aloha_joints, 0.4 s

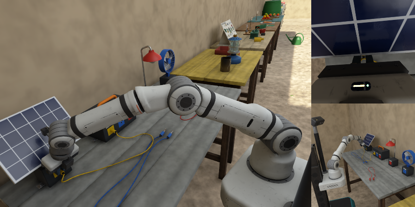R joints -53 54 53 -23 52 51, 595 592 57, 47 11 -87, 22 -97 0, 13. Torso joints 371. Base. Camera -68 696 581, 65 -60 -46, -71 -70 -8
[-0.923, 0.945, 0.925, -0.406, 0.907, 0.890, 0.11, 0.371, 0.000, 0.000, 0.000]

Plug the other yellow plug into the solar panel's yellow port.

[-0.923, 0.937, 0.940, -0.411, 0.896, 0.896, 0.28, 0.371, 0.000, 0.000, 0.000]
